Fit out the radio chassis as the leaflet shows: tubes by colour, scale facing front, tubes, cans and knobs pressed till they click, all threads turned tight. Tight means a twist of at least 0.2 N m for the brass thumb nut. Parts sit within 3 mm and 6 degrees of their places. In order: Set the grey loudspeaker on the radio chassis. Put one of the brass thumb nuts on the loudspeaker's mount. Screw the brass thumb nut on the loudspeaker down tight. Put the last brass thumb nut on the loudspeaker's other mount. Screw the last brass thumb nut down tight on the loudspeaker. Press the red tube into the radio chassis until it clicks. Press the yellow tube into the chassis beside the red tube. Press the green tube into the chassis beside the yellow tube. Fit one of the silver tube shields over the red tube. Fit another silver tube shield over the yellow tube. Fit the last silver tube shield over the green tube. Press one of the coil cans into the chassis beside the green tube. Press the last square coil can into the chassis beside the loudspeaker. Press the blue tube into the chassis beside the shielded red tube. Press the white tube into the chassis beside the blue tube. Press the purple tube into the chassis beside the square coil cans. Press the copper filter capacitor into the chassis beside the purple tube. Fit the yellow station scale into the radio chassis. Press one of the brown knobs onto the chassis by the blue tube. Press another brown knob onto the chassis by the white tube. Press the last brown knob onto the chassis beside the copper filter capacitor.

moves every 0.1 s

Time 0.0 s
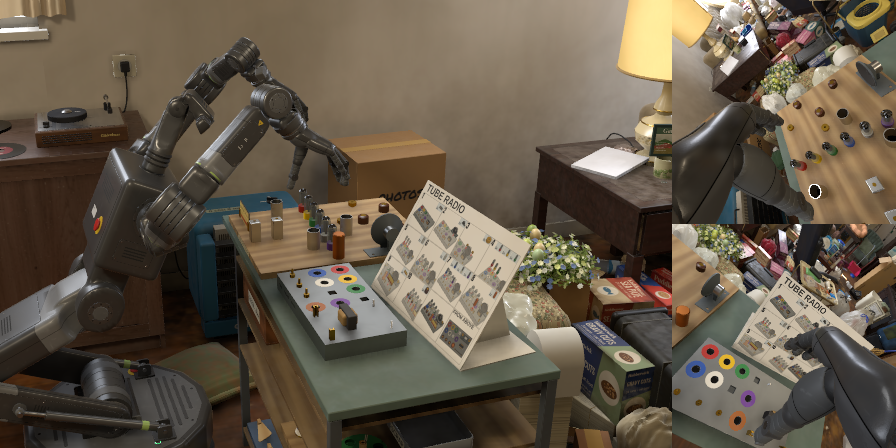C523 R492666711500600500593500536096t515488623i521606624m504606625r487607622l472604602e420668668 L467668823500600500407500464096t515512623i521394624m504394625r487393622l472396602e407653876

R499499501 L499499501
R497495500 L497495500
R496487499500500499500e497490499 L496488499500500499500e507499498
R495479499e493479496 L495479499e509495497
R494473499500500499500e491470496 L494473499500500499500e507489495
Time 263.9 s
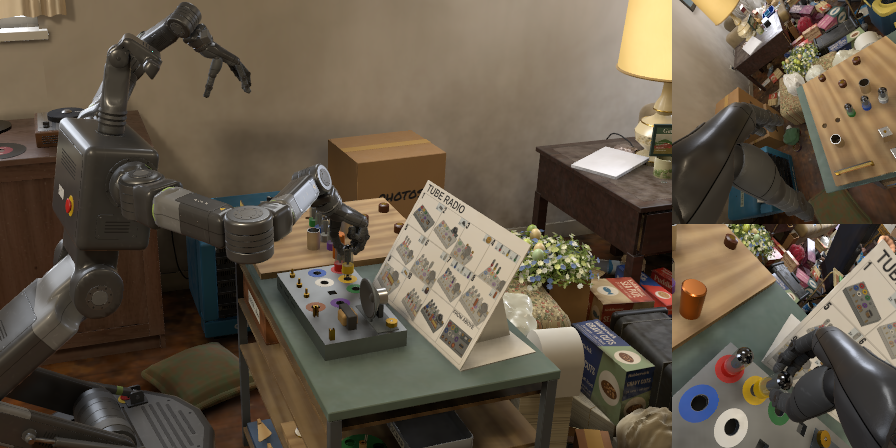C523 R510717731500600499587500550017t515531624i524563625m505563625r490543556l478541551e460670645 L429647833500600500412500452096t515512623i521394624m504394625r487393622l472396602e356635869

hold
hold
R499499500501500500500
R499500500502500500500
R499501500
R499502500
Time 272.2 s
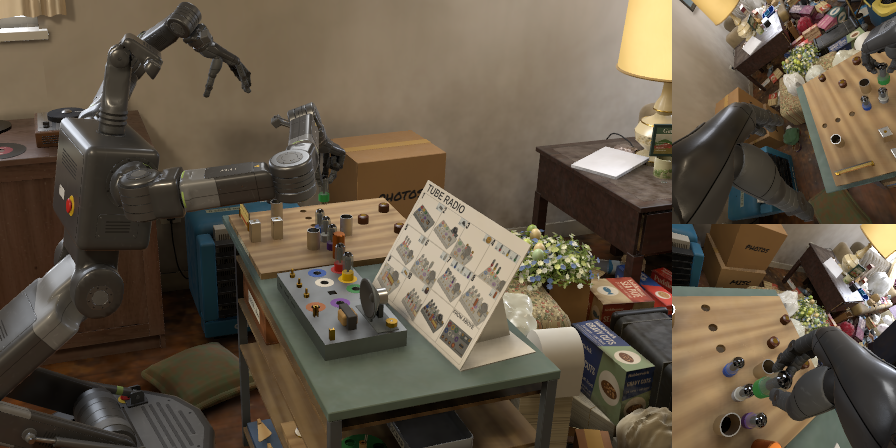C523 R496698797501600501556499583017t515531624i525563626m506564625r490543556l478542551e479660701 L429647833500600500412500452096t515512623i521394624m504394625r487393622l472396602e356635869

R513491445499512500500
R513494445499512501500
R514493445500513500500
R513494446500513500500e490499456
R513495445499512500500e488499459
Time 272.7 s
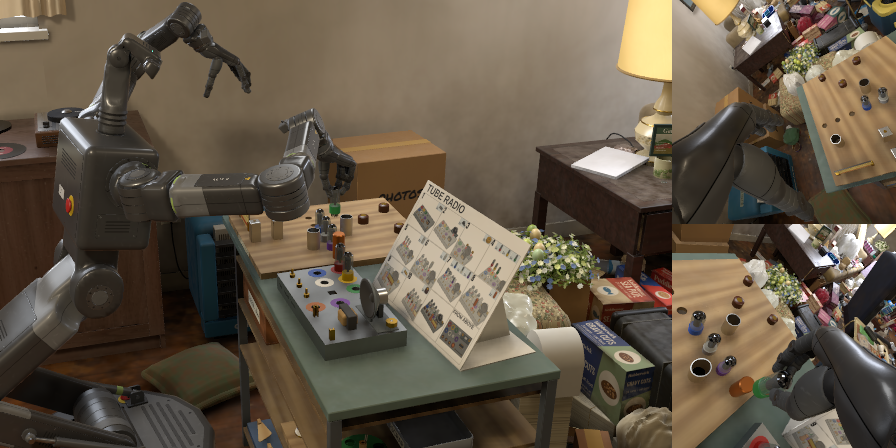C523 R503695768501600501574499567017t515531624i525563626m506564625r489543556l478542551e476659676 L429647833500600500412500452096t515512623i521394624m504394625r487393622l472396602e356635869

R513497445499512501500e486502460
R513498445500512501500e484504462
R513499445500513500500e482506463
R513500445499513500500e480507463
R513502446499512500500e479507466
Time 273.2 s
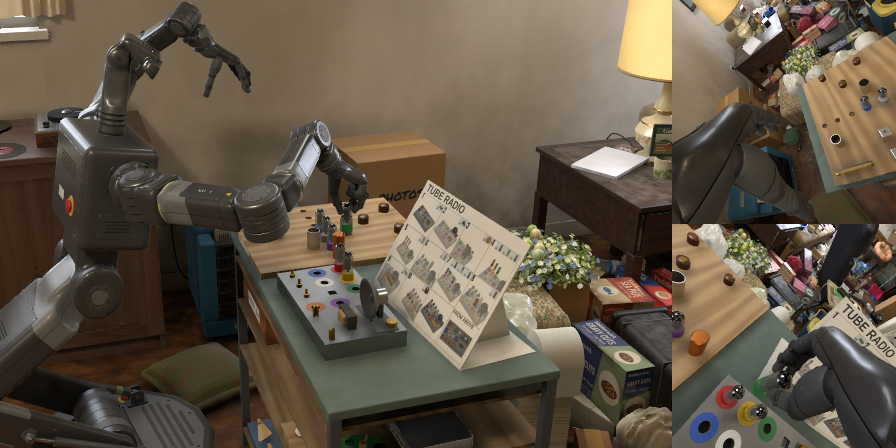C523 R510695738500600500588500548017t515531624i525563626m506564625r489543556l478542551e466662654 L429647833500600500412500452096t515512623i521394624m504394625r487393622l472396602e356635869

R513504447499512500500e479507470
R512511452500511500500e479508473
R510521459500509500500
R505536476499506500500
R501544492
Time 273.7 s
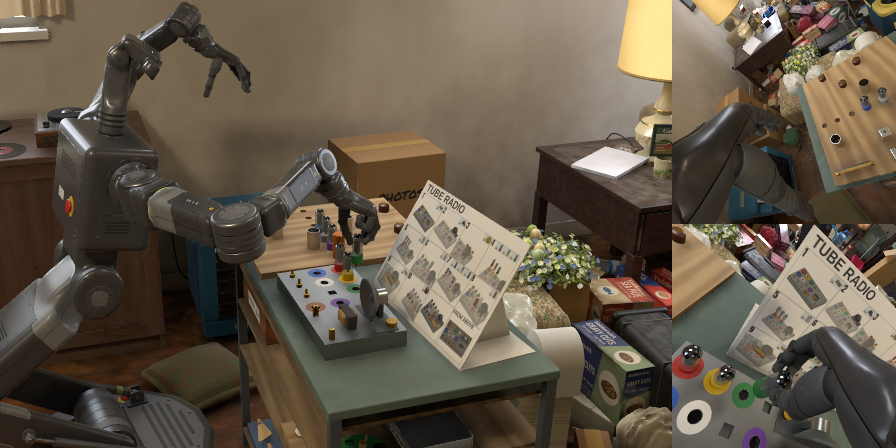C523 R515707718500600500594500534017t515531624i525563626m506564625r489543556l478542551e456667640 L429647833500600500412500452096t515512623i521394624m504394625r487393622l472396602e356635869

R499539500
R499526501
R498512500
hold
R499499500
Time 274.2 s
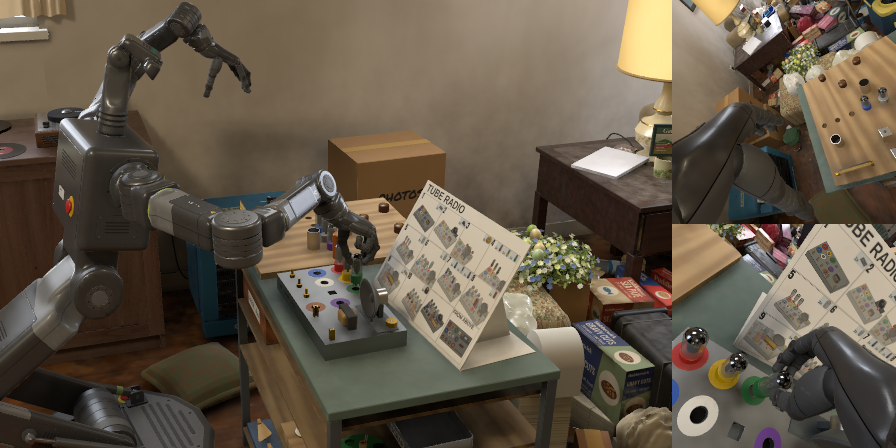C523 R515717718500600500594500534017t515531624i525563626m506564625r489543556l478542551e455670640 L429647833500600500412500452096t515512623i521394624m504394625r487393622l472396602e356635869

hold
hold
hold
R498498502
hold
hold
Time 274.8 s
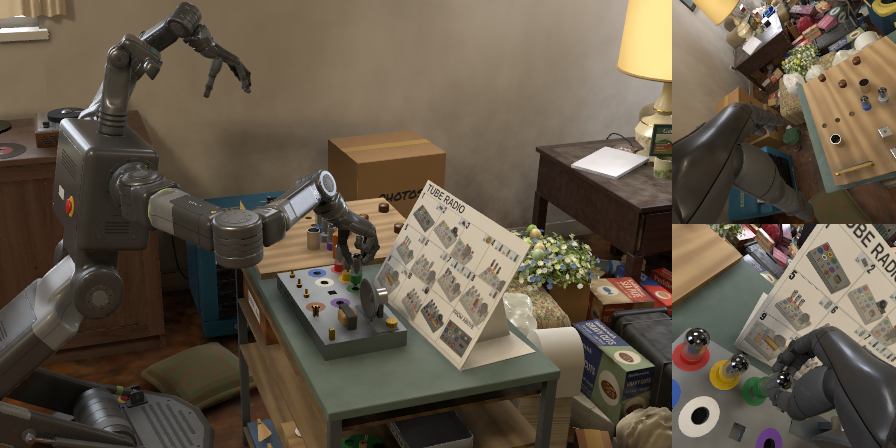C523 R515717719500600500594500534017t515531624i525563626m506564625r489543556l478542551e456670640 L429647833500600500412500452096t515512623i521394624m504394625r487393622l472396602e356635869

hold
R499498501501500499500t505528489i496483494
R498499501501500498500
R497501500500500498500
R498503499
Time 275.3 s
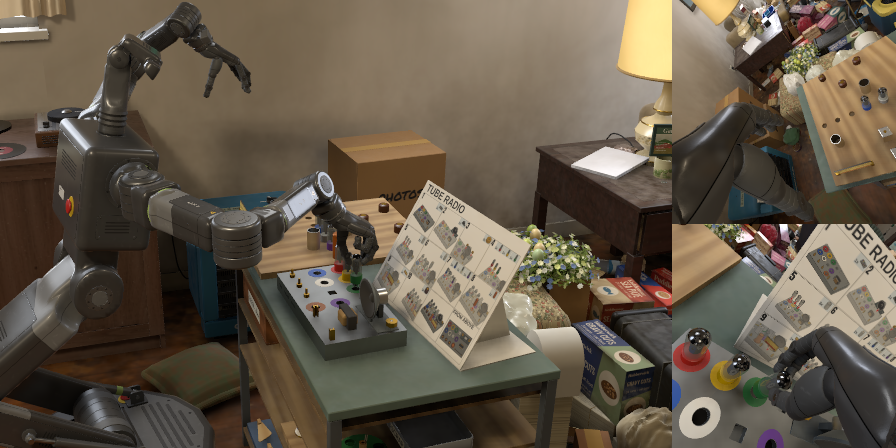C523 R515718719502600500594498534017t516531624i523563626m505563625r489543556l478542551e455670640 L429647833500600500412500452096t515512623i521394624m504394625r487393622l472396602e356635869

R499503500
R499504500
R499504500
R499504500
R499504500
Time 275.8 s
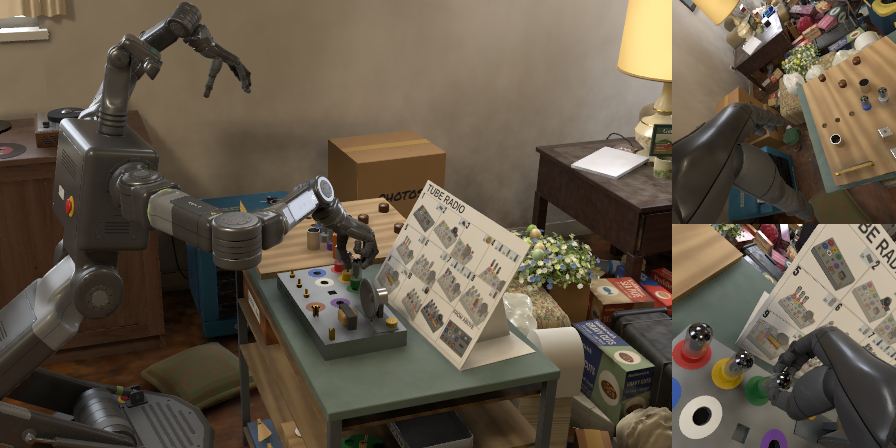C523 R515721719502600500594498534017t516531624i523563626m505563625r489543556l478542551e455671639 L429647833500600500412500452096t515512623i521394624m504394625r487393622l472396602e356635869

R499504500
R499504501t502528489
R499504501
R499504500
R499507500
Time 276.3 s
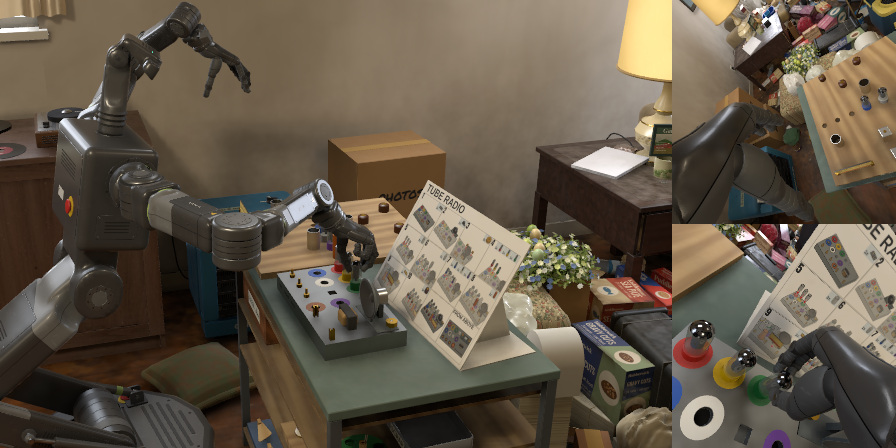C523 R515722719503600500594497534017t515531624i523563626m505563625r489543556l478542551e455671640 L429647833500600500412500452096t515512623i521394624m504394625r487393622l472396602e356635869

R499509500
R499510499
R499511499
Ri499485495
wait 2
R499510500t501515496i499493498m500494498
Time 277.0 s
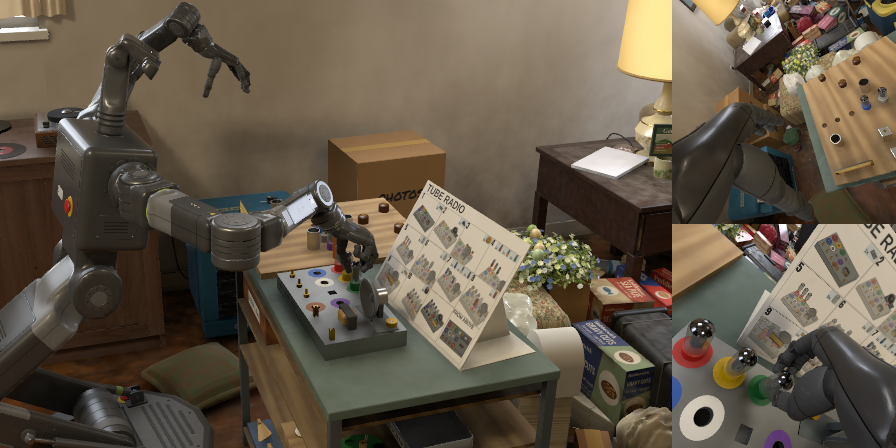C523 R515723719503600501594497533017t515531624i524562626m505563624r489543556l478542551e455671640 L429647833500600500412500452096t515512623i521394624m504394625r487393622l472396602e356635869

R499511500t499500500i499500500m500500501
Rt500499500i499501500m500501500
R499504500t500499500i499502500m500501500
R498489500t500499500i500502500m500501500
R497477501500499500500t500501500i500501500m500500499
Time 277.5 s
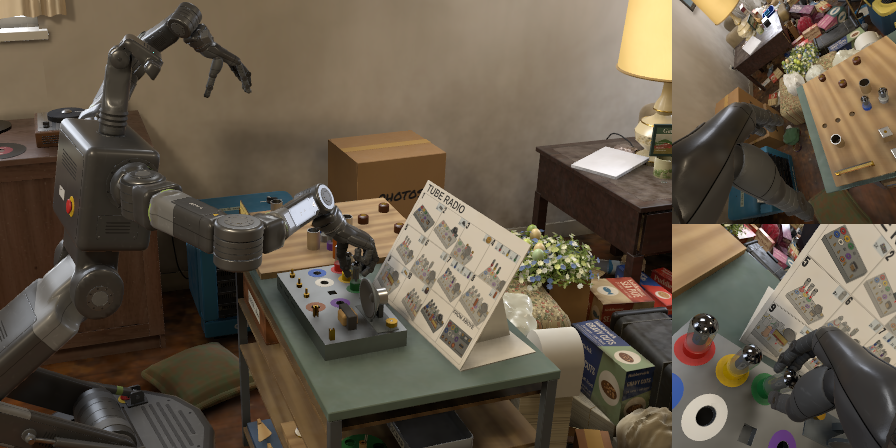C523 R515724719502600500594498534022t515528625i523565626m505565625r489543556l478542551e455672640 L429647833500600500412500452096t515512623i521394624m504394625r487393622l472396602e356635869

R495469509500494500500t500495500i500506500m500505500r500499501l500499501
R492468519500489500500t500489500i500511500m501513500r500499502e506490506
R489477528500485500500i500511499m501513500r500498506l500499504
R487487532500482500500i501506500m501506500r500499504
R486493534500481500500r500499507l501499506
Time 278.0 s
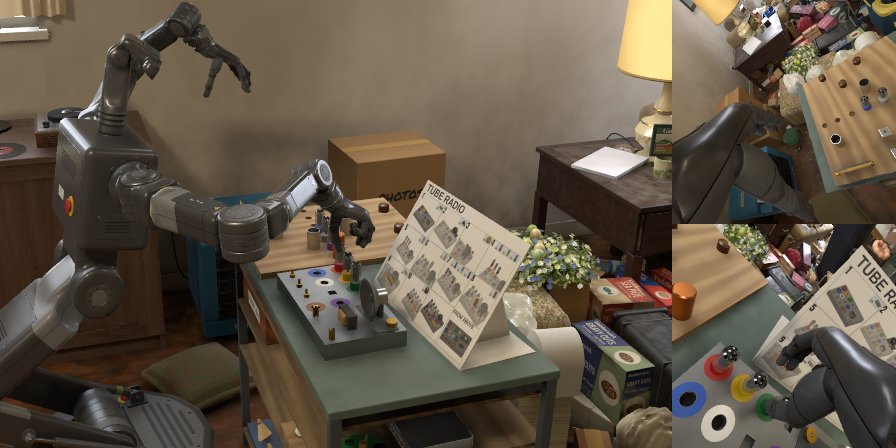C523 R511712730502600500585498553045t515518625i523576625m506578625r490541560l478540554e459668643 L429647833500600500412500452096t515512623i521394624m504394625r487393622l472396602e356635869

R487494534500481500500
R487496534500481500500m500499500r500499503l501499504
R486497534500480500500r500500502
R486498534500480501500e514497520
R486499533500481501500r500500501e514497522
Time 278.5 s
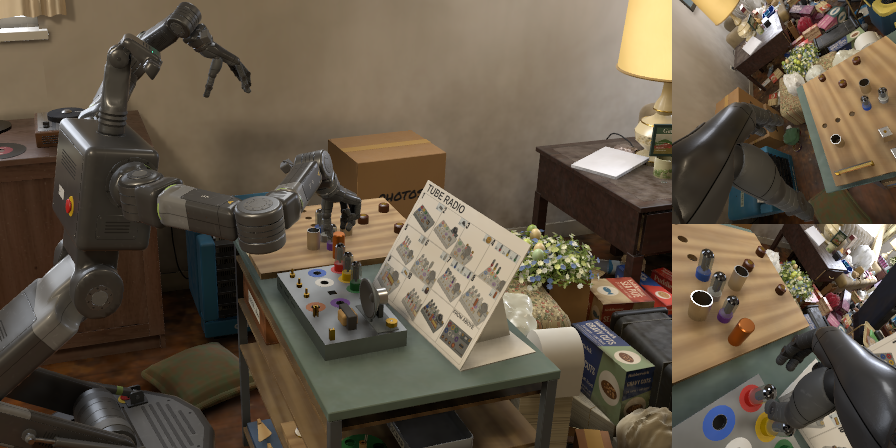C523 R504711748501600500560499580045t515517625i524577626m506577625r490541566l479539559e466667653 L429647833500600500412500452096t515512623i521394624m504394625r487393622l472396602e356635869

R487500533500482500500e513498522
R487501533500481500500
R486502533501481500500
R486503533501481500500
R487504534500481500500
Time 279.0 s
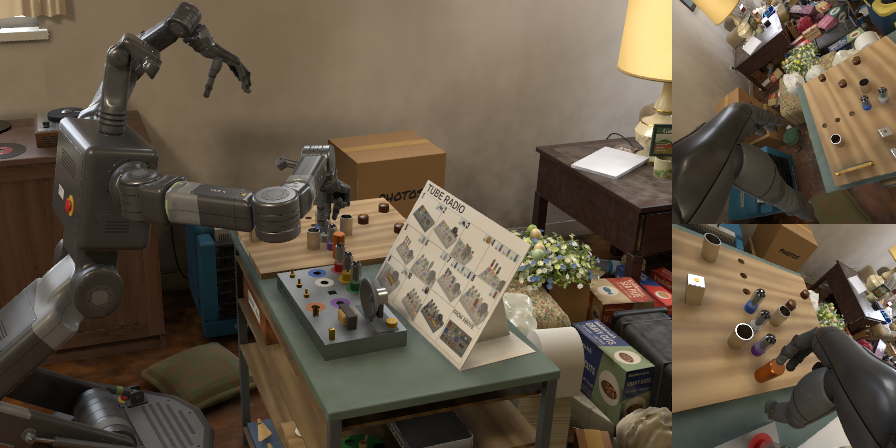C523 R497712766501600501528499596045t515517625i524577626m506577625r490540566l479539559e473668667 L429647833500600500412500452096t515512623i521394624m504394625r487393622l472396602e356635869

R487506534500481500500
R486507533500481500500e510504532
R486508533500481500500e509504534
R487510532500482500500
R488514529500484500500
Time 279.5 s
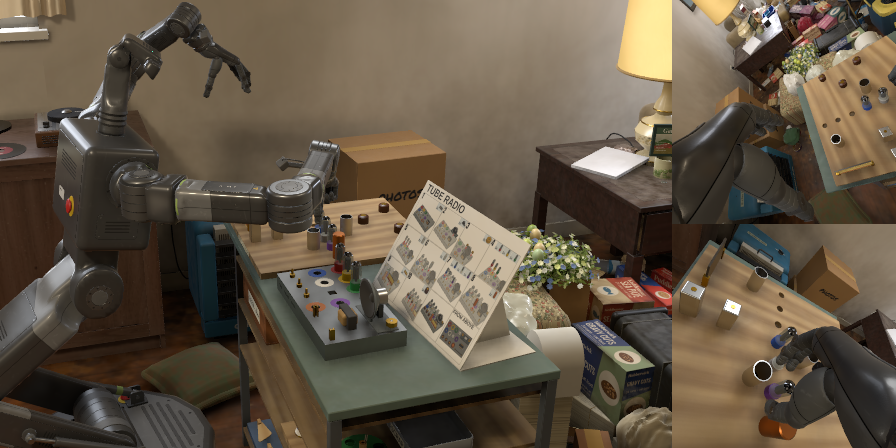C523 R491716783500600500496500600045t515517625i524577626m506577625r490540566l479539559e479671685 L429647833500600500412500452096t515512623i521394624m504394625r487393622l472396602e356635869

R492518519500489500500
R496519507
R498512501501499500500
R499503499
hold
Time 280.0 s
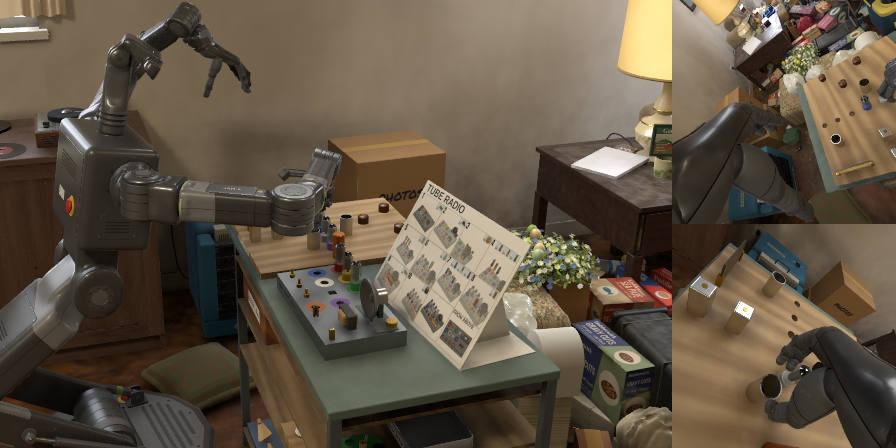C523 R488724790500600500483500599045t515517625i524577626m506577625r490540566l479539559e479675691 L429647833500600500412500452096t515512623i521394624m504394625r487393622l472396602e356635869

R500499499
R500501499
R500506498
R500512497t500504500i500496500m500498501
R499515498t500506499i500494499m500495500
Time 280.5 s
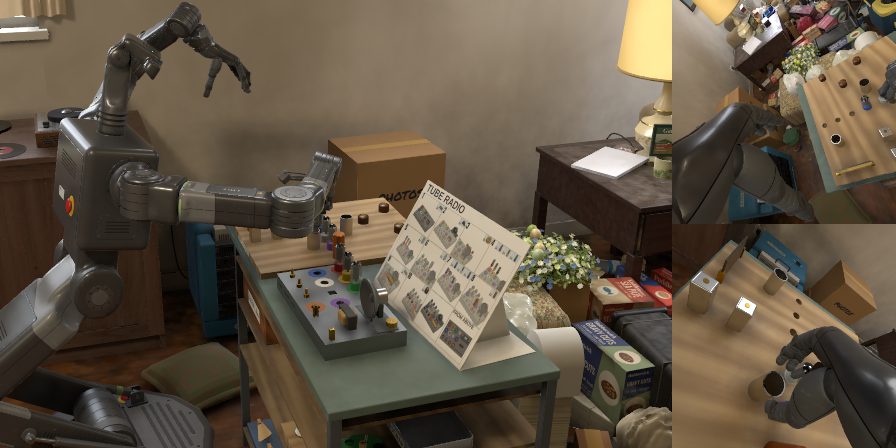C523 R488727790500600500483500599044t515517625i524576626m506577625r490540566l479539559e479677690 L429647833500600500412500452096t515512623i521394624m504394625r487393622l472396602e356635869

R499514499t500506500i500493500m500495500
R499508499t500505500i500494500m500494500
Ri500495500m500495500
Rt500504500m500495500
Rt501500500i500499500m500494500
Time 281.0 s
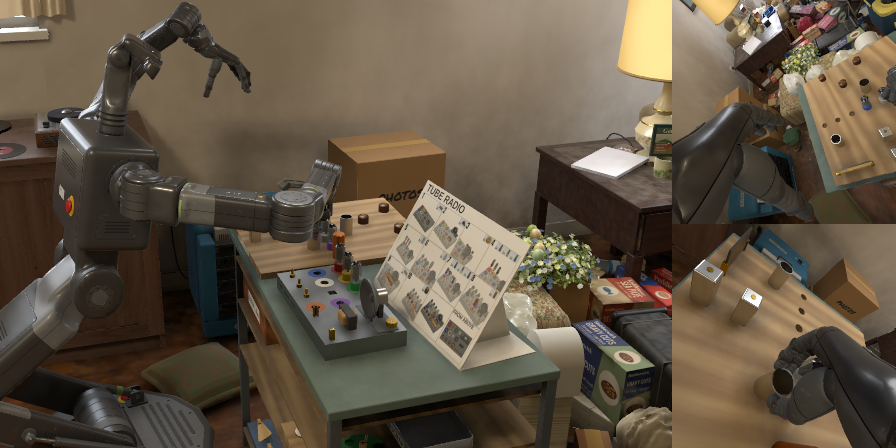C523 R488731789500600500483500599030t515523625i524568626m506569626r490540566l479539559e479679690 L429647833500600500412500452096t515512623i521394624m504394625r487393622l472396602e356635869

Rt501507499i499496499m500497499r500500499
Rt502518495i499491498m500493497r500500497l500500498
Rt502529491i498487496m500489495l501500497
Rt502529490i498486496m500488495r500500497
Rt502529490i498484495m499486494r500500497l501501497
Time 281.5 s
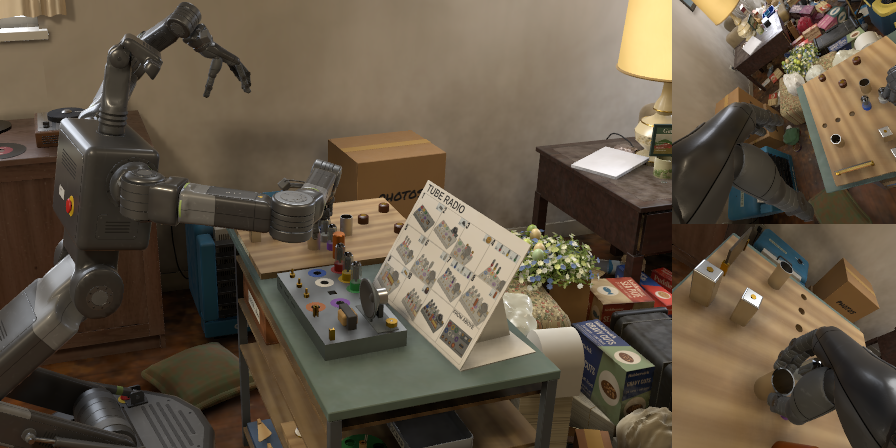C523 R488731789500600500483500599027t515526624i524567625m506568625r490540563l479539557e479679690 L429647833500600500412500452096t515512623i521394624m504394625r487393622l472396602e356635869

hold
Rr500500497l500500498
Rt504528490r500501497l500500498
R499499499
Rr500501497l500501498
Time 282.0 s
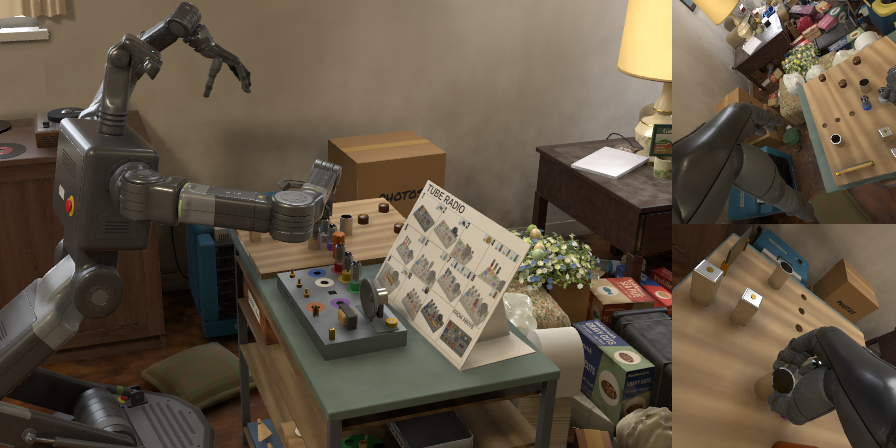C523 R488731789500600500483500599026t514526624i525566625m505567625r490541559l479540554e479679690 L429647833500600500412500452096t515512623i521394624m504394625r487393622l472396602e356635869

hold
R500499499
R500494499r500501499l500501499e501494501
R499484498
R499475494500504500500
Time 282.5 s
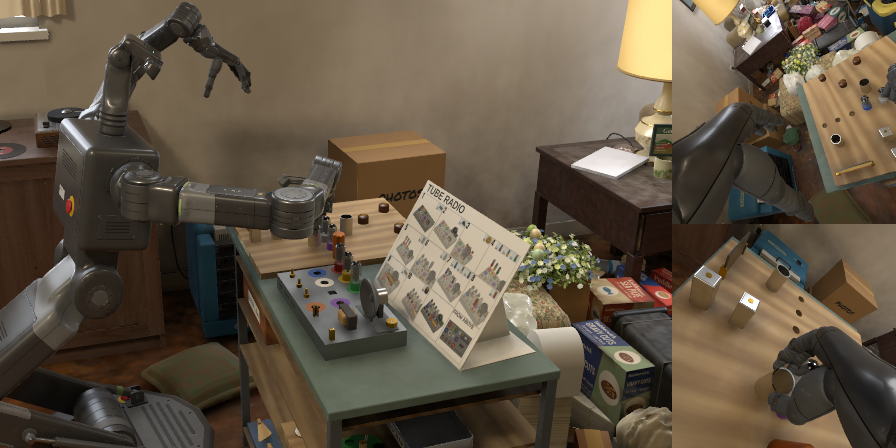C523 R488727789500600500484500599026t515526624i525566625m505567625r490542557l478541551e479677690 L429647833500600500412500452096t515512623i521394624m504394625r487393622l472396602e356635869

R499471485500509500500
R500473477500513500500
R501480472500516500500
R502485470500517500500
R504486470500518500500
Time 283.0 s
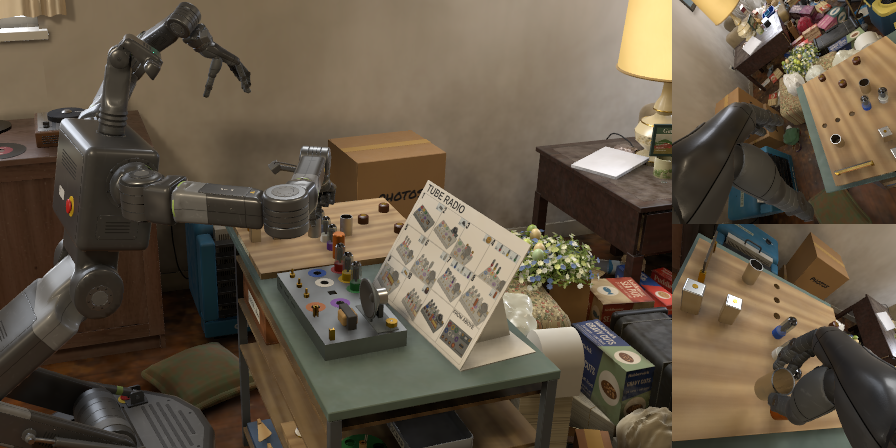C523 R489716777500600500508499600026t515526624i525566625m505567625r490542557l478542551e477670676 L429647833500600500412500452096t515512623i521394624m504394625r487393622l472396602e356635869

R506485471499518500500e491488474
R507486471499518500500e490489475
R508486472500518500500e490492478
R509486473500518500500
R511486474500517500500
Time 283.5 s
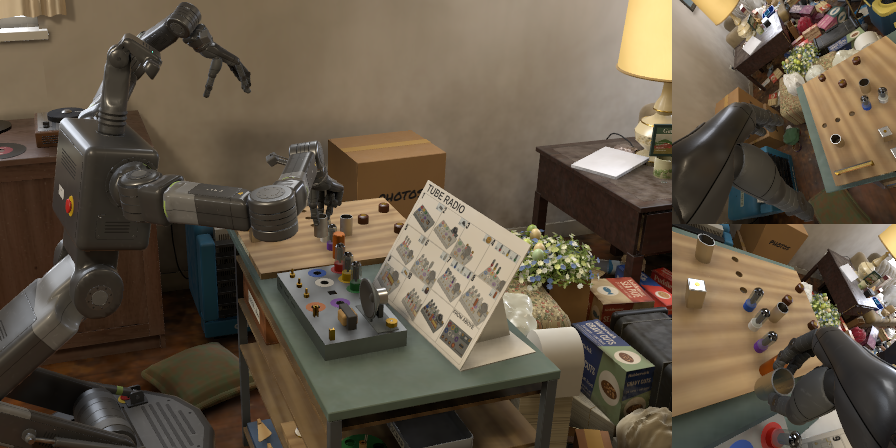C523 R494709761500600500544499590026t515526624i525566625m505567625r490542557l478542551e471666662 L429647833500600500412500452096t515512623i521394624m504394625r487393622l472396602e356635869

R513485475500517500500
R515486475499518500500
R516485476499518500500
R517487477500518500500
R518490478500517500500
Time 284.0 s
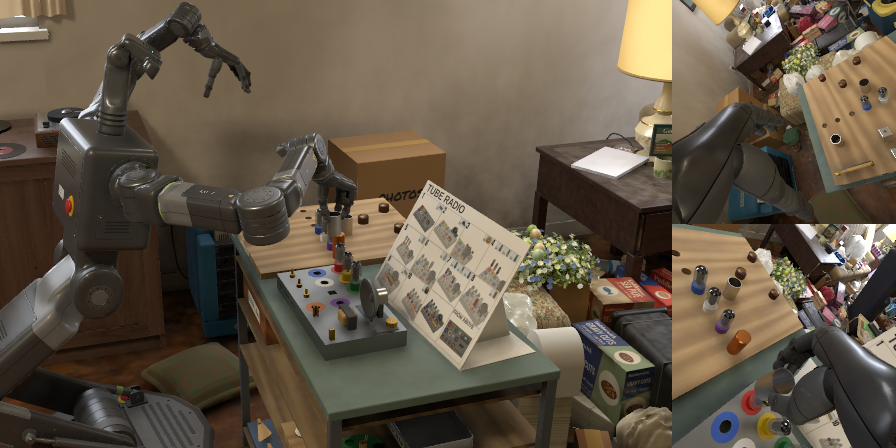C523 R503702748500600500571500571026t515526624i525566625m505567625r490542557l478542551e467664654 L429647833500600500412500452096t515512623i521394624m504394625r487393622l472396602e356635869

R515498483500513500500
R508510491499507500500
R502514497e500501500
R499507500
hold
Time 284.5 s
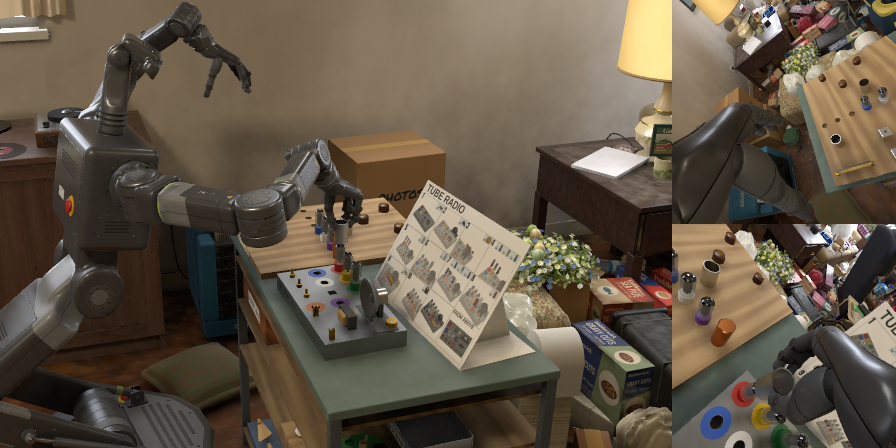C523 R506706744500600499577501564026t515526624i525566625m505567625r490542557l478542551e466664653 L429647833500600500412500452096t515512623i521394624m504394625r487393622l472396602e356635869

Ri496484495r500501499
hold
R499499500501500500500
R498499501502500501500
R498501501
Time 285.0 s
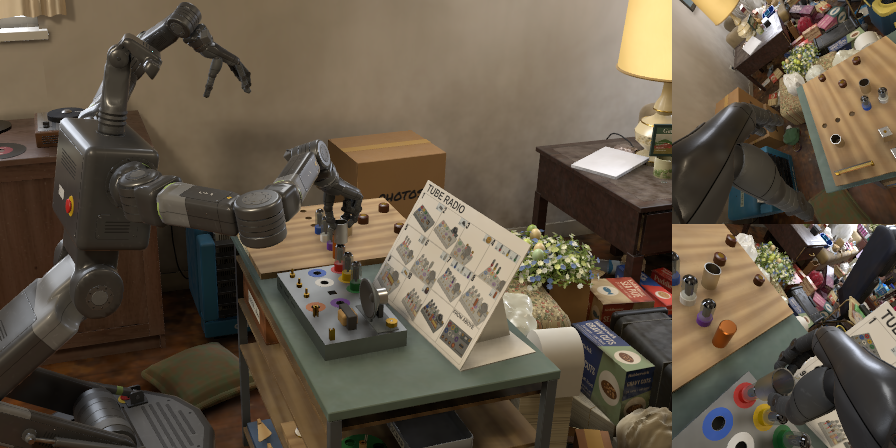C523 R506706744499600501577500564026t515526624i523567625m505567625r490543556l478542551e465665652 L429647833500600500412500452096t515512623i521394624m504394625r487393622l472396602e356635869

R499503500
R499504500
R499504500
R499504500
R499504500
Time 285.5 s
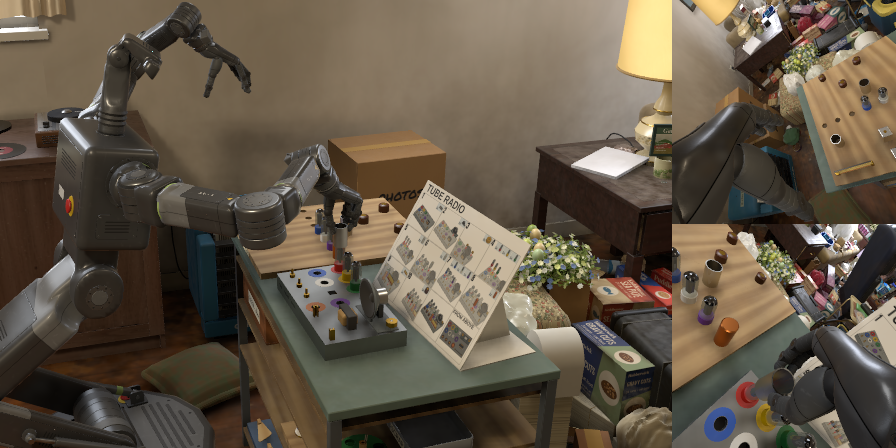C523 R506709745499600501577500564026t515526624i523567625m505567625r490543556l478542551e465665652 L429647833500600500412500452096t515512623i521394624m504394625r487393622l472396602e356635869

R499504500
R499505500
R499505499
R499504499
R499504500
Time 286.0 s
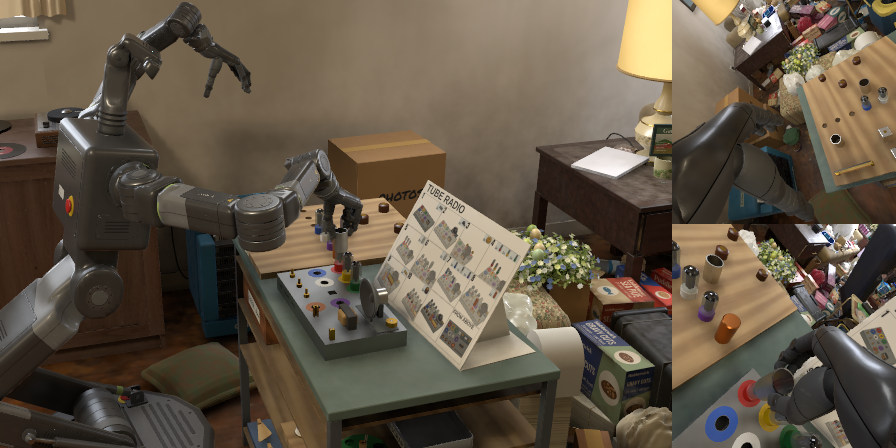C523 R506712744499600501577500564026t515526624i523567625m505567625r490543556l478542551e465667652 L429647833500600500412500452096t515512623i521394624m504394625r487393622l472396602e356635869

R499504501
R499504500
R499504500t502528490m501487495
R499504500
R499504500
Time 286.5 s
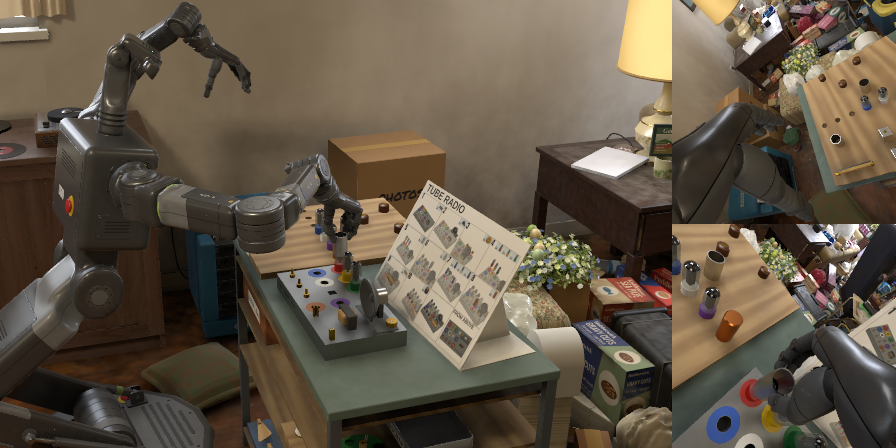C523 R506714745499600501577500564026t514526624i523567625m506567625r490543556l478542551e465668652 L429647833500600500412500452096t515512623i521394624m504394625r487393622l472396602e356635869

R499505500
R499504500
R499504500
R499504500
R499504500
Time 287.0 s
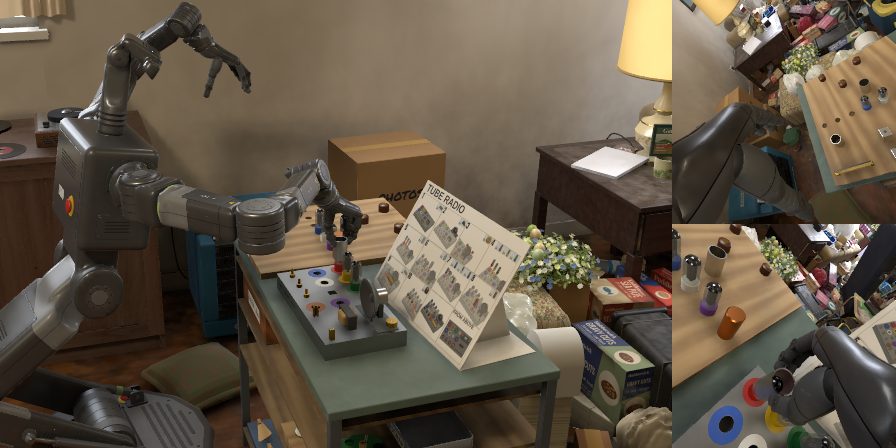C523 R506717745499600501577500564026t514526624i523566625m506567625r490543556l478542551e465669652 L429647833500600500412500452096t515512623i521394624m504394625r487393622l472396602e356635869

R499504499
R499505499
R499504500
R499504501
R499504500
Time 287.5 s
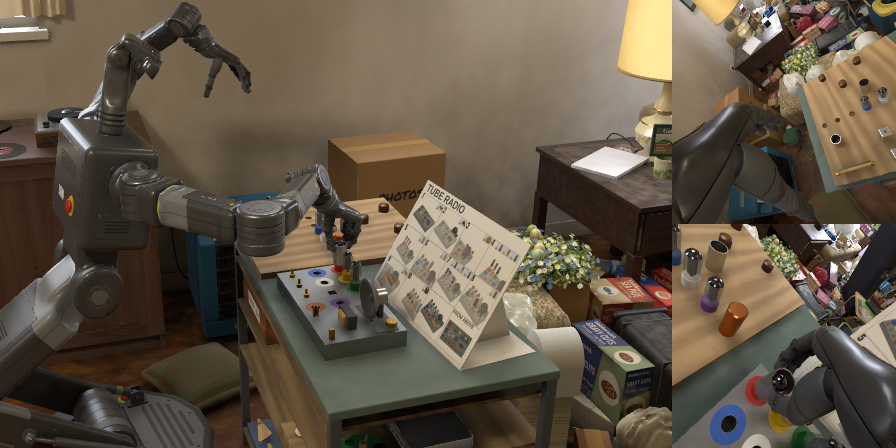C523 R506720745499600501577500564026t514526624i523566625m506567625r490543556l478542551e466670652 L429647833500600500412500452096t515512623i521394624m504394625r487393622l472396602e356635869

R499504500
R499504500
R499504500
R499504500
R499504500
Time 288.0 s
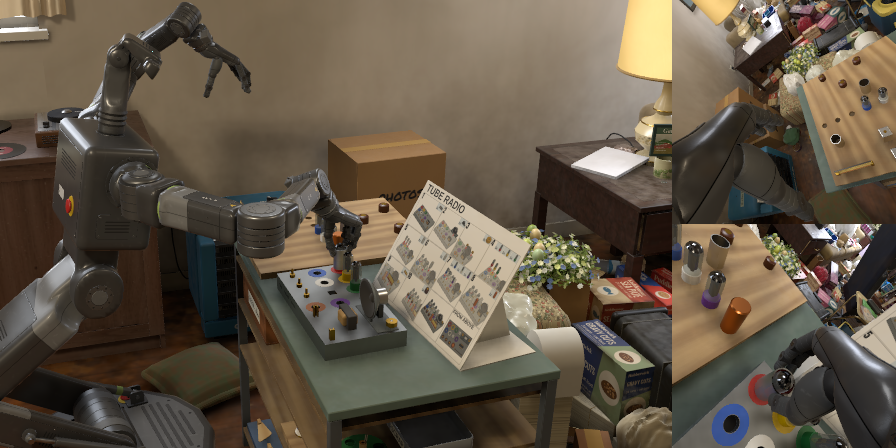C523 R506723745499600501577500564026t514526624i523566625m506567625r490543556l478542551e466671652 L429647833500600500412500452096t515512623i521394624m504394625r487393622l472396602e356635869

R499504500
R499504500
R499504500
R499503500
R499502499t504529490
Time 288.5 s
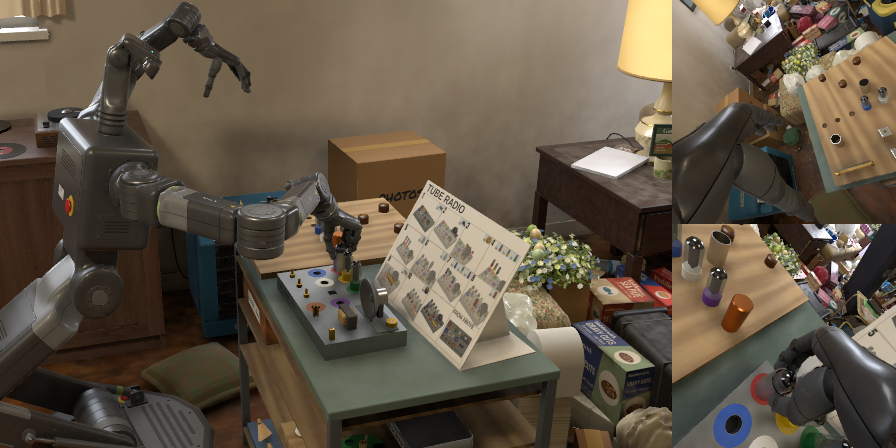C523 R506725745499600501577500564026t514525624i523566625m506567625r490543556l478542551e466671652 L429647833500600500412500452096t515512623i521394624m504394625r487393622l472396602e356635869

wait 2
Rt502515497i499492498m500493498
R499503499t499500500i500500501m500499500
Rt500499500i500501500m500501500
R499501499t500499500i500502500m500502500
R499490500t500499500m500502500e500494500
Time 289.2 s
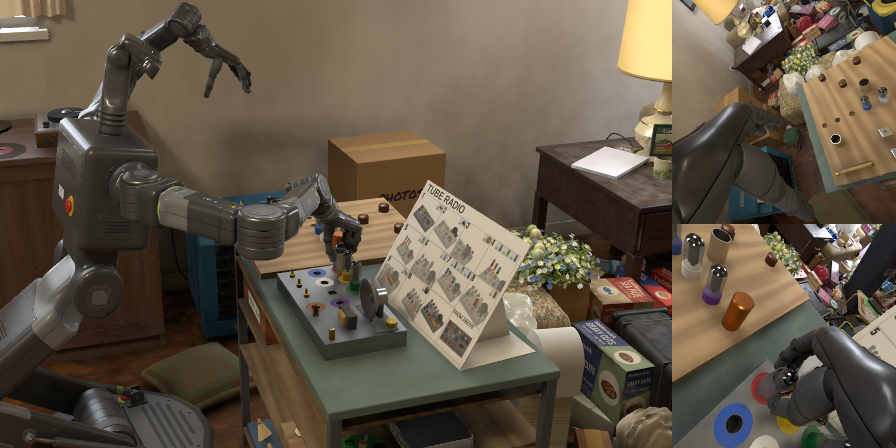C523 R506726745499600501577500564031t513523624i523568626m506569625r490543556l478542551e466672652 L429647833500600500412500452096t515512623i521394624m504394625r487393622l472396602e356635869

R499480502t500498500i500503500m500503500e501491501
R497473510500499500500t501493500i500508500m500508500r500499504l500499501e505490508
R494472522500497500500t501494500m500506500l501498505e510491516
R493481536500495500500t501496500r500498507l500499504e516492528
R492495546500493500500t501499500l500499503e519496536
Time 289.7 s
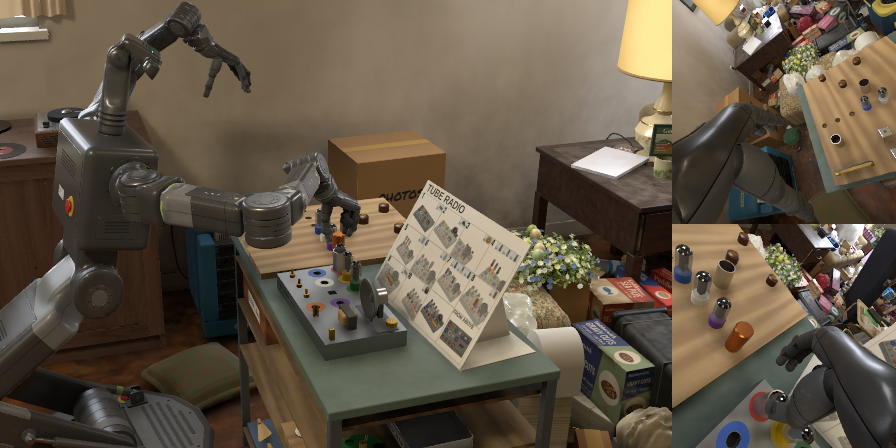C523 R504715753499600501574500567045t514517624i524576626m507576626r490541561l478540555e470667659 L429647833500600500412500452096t515512623i521394624m504394625r487393622l472396602e356635869

R493502551500493500500r499500503l500500502
R496503551500493499500r500500502
R498502550500493499500r500500502l501500502
R500501550500492499500
R503502550500492499500r500499501l500500502e508499547
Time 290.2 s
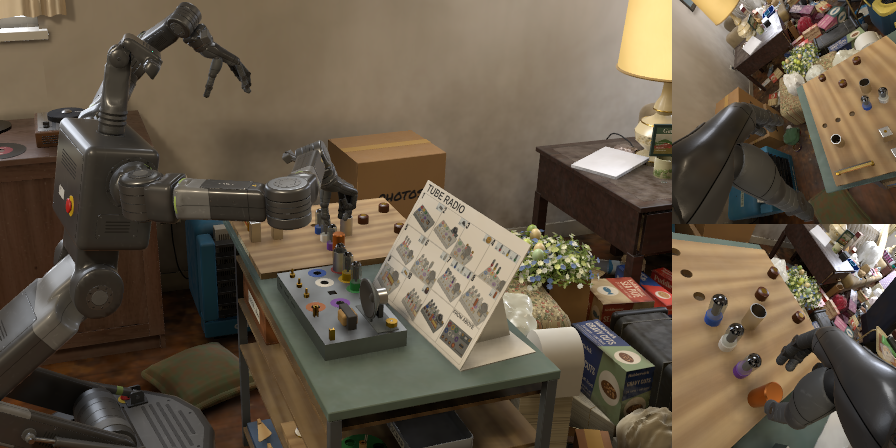C523 R503717781499600500564501577045t515516624i524577626m507577626r490541565l479539558e478667683 L429647833500600500412500452096t515512623i521394624m504394625r487393622l472396602e356635869

R506502550500493499500
R509501549500493499500
R511503549501493499500
R512505545501494499500
R512509538500494499500
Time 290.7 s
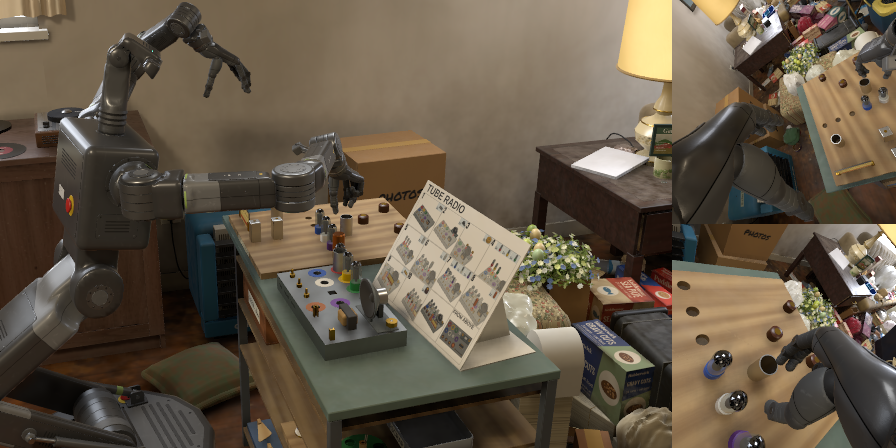C523 R508719807499600499554501584045t515516624i524577626m507577626r490540566l478540559e479669710 L429647834500600500412500452096t515512623i521394624m504394625r487393622l472396602e356635869

R508513523
R504516508l501499501
R501511500501500500500
hold
R500499498
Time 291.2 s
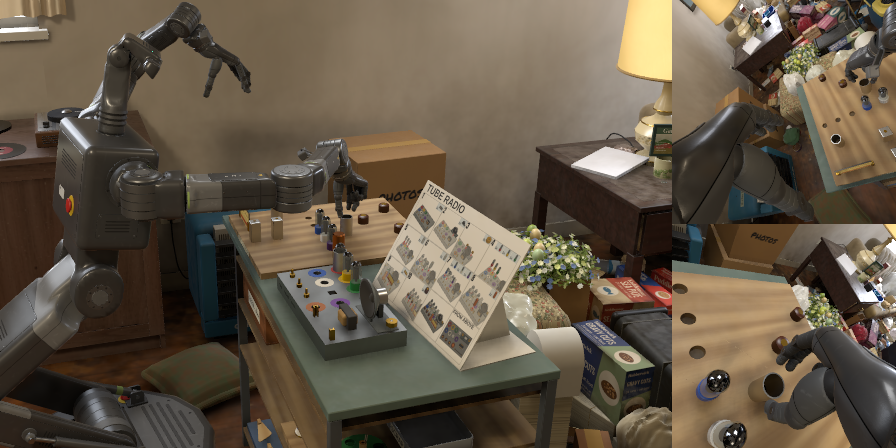C523 R510725814499600500551501586045t515516624i524577626m507577626r490540566l479539560e477673717 L429647833500600500412500452096t515512623i521394624m504394625r487393622l472396602e355635869

hold
hold
hold
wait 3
R500505498
R500511498500500499500t500503500i500496500m500497500e500503500
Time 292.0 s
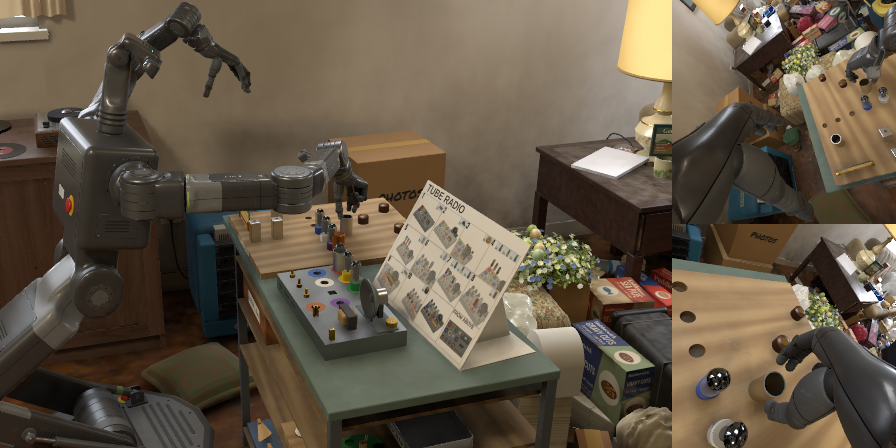C523 R510726814500600500551500586045t515516624i524577626m507577626r490540566l479539560e477674717 L429647834500600500412500452096t515512623i521394624m504394625r487393622l472396602e355635869

R500513498t500505500i500493500m500494500
R500510499t500505500i500493500
R499506499t500505500i500493500m500494500
Rt500504500i500493500m500494500
Rt500504500i500493500m500494500
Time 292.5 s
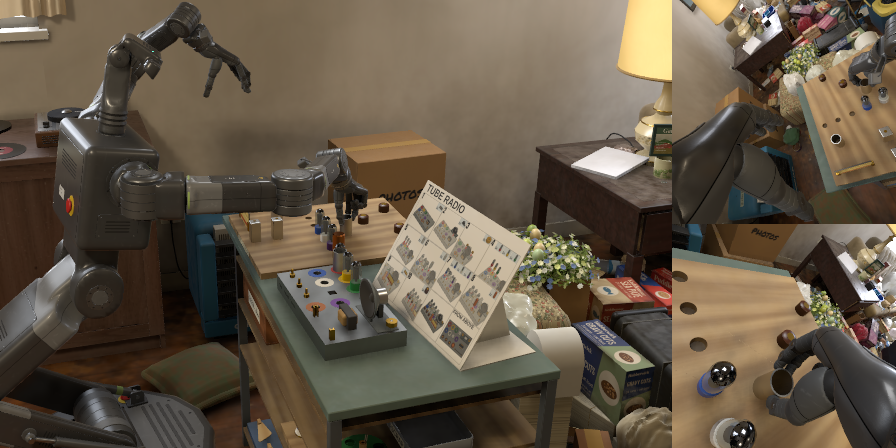C523 R510731814500600500551500586031t515522625i524568626m507568626r490540566l479539560e477675717 L429647834500600500412500452096t515512623i521394624m504394625r487393622l472396602e356635869

Rt500500499i500499499m500494500
R500499499t501508498i499495498m500497498l500500499
Rt502520495i499490497m499494497r500501498l500500498
Rt503530492i498485496m499490495r500500497l501500497
Rt503530491i498484495m499488495r500500497
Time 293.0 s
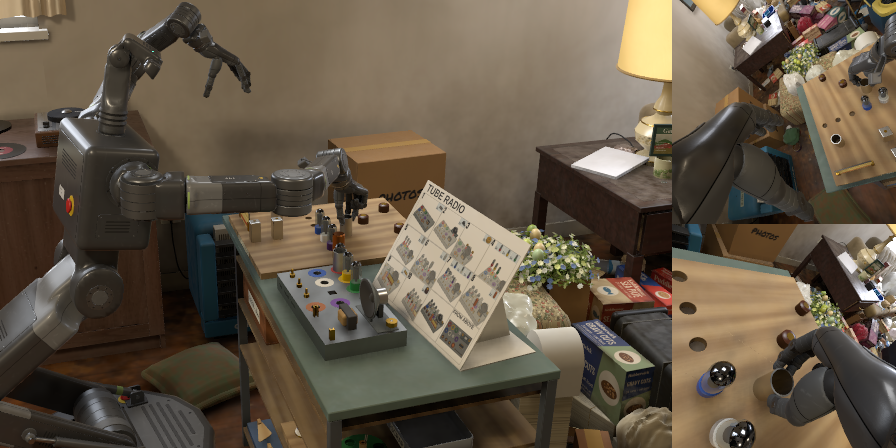C523 R511731814500600500551500586027t515524624i524566626m506566625r490540564l479539558e477675717 L429647834500600500412500452096t515512623i521394624m504394625r487393622l472396602e356635869

R499497499i497483495m500487495r500500497l501501497
R499489499r500500497
R500479497r500500497l500500498
R502469488501502500500r500500497l500500498
R504466477500504500500
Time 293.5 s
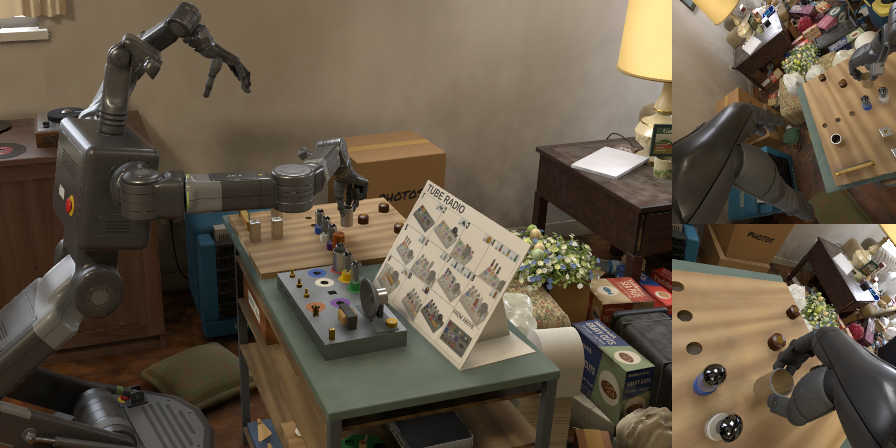C523 R511724812500600500552500586027t514524624i524565626m506565625r490540560l479539554e478672714 L429647834500600500412500452096t515512623i521394624m504394625r487393622l472396602e356635869

R507472463500507500500i497483494r500501498l500501498e505483468
R508482453500508500500e504487459
R509486448500509500500e502491455
R507487448500509501500r499501499l500501499e499493456
R504488448500509501500
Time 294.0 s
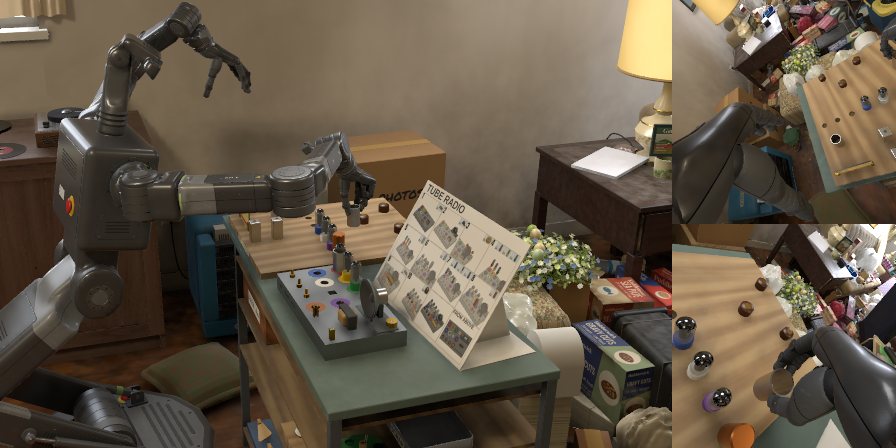C523 R515713785500600500565499576027t514524624i524565626m506565625r490541557l479541552e479665692 L429647833500600500412500452096t515512623i521394624m504394625r487393622l472396602e356635869

R502486448500509500500
R500487448499510500500t504529490r500501499l500501499
R499487449499509501500
R497486449500509501500e486495459
R495486448500509500500e483495459
